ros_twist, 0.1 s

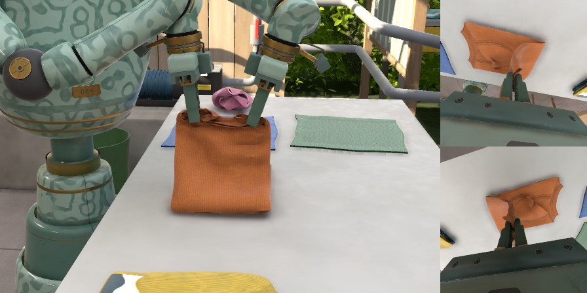R 367 139 962, 9 11 -99, -82 58 -1, 7. L 439 223 962, -18 -25 -95, 81 -58 0, 7. Base. Camera 1319 -343 1269, -82 46 -33, 49 87 0

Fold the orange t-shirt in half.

right_twist: {linear: {x: 0.046, y: -0.030, z: -0.001}, angular: {x: 0.00, y: 0.00, z: 0.00}}
right_gripper: {position: 0.005}
left_twist: {linear: {x: 0.049, y: -0.033, z: 0.002}, angular: {x: 0.00, y: 0.00, z: 0.00}}
left_gripper: {position: 0.004}
cmd_vel: {linear: {x: -0.045, y: 0.029}, angular: {z: 0.00}}
